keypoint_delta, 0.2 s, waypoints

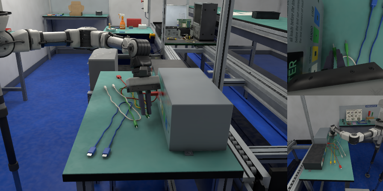R 15 386 814, 12 91 -39, -95 0 -31, 10. Base. Camera 428, 1 37 93, 100 -2 0

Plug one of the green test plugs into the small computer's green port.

R490468523499500503519500507
